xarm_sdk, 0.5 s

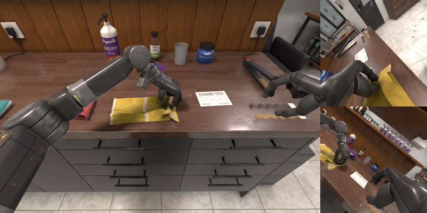R 403 -292 1071, 42 12 -90, 87 24 43, 35, tips 15 22 124, 24 72 125, 6 72 126, -10 40 66, -21 39 60. L 544 -38 926, 1 -1 -100, -5 100 -1, 6, tips 15 -33 125, 24 -51 126, 7 -57 125, -10 -40 66, -22 -39 59. Base. Head 0 39. Camera 121 -3 1332, 72 0 -70, 0 -100 0
right.set_servo_cartesian([403.0, -292.2, 1071.4, 154.2, 0.0, 105.6])
right.set_gripper_position(313)
right.move_thumb(15.0, 21.8, 124.5)
right.move_index(23.7, 72.0, 125.4)
right.move_middle(6.5, 72.4, 125.7)
right.move_ring(-9.8, 39.9, 66.4)
right.move_little(-21.5, 39.3, 59.7)
left.set_servo_cartesian([544.1, -38.1, 926.1, -179.5, 0.3, -176.9])
left.set_gripper_position(53)
left.move_thumb(14.8, -32.7, 125.2)
left.move_index(24.0, -50.7, 125.8)
left.move_middle(6.7, -56.6, 125.5)
left.move_ring(-9.8, -39.8, 66.0)
left.move_little(-21.5, -39.4, 59.3)
base.move(0.0, 0.0, 0.0)
head.move(-0.1, 39.0)

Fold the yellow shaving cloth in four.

right.set_servo_cartesian([403.2, -292.0, 1071.4, 154.3, 0.0, 105.6])
right.set_gripper_position(312)
right.move_thumb(15.2, 21.9, 124.5)
right.move_index(23.7, 72.0, 125.0)
right.move_middle(6.5, 72.2, 125.2)
right.move_ring(-10.6, 39.9, 66.4)
right.move_little(-20.9, 39.3, 59.6)
left.set_servo_cartesian([544.5, -37.0, 922.4, -179.6, 0.1, -176.8])
left.set_gripper_position(0)
left.move_thumb(18.1, -65.4, 111.0)
left.move_index(19.9, -38.1, 119.2)
left.move_middle(5.6, -41.0, 118.3)
left.move_ring(-9.8, -40.3, 61.8)
left.move_little(-20.5, -40.5, 55.1)
base.move(-0.1, 0.1, 0.0)
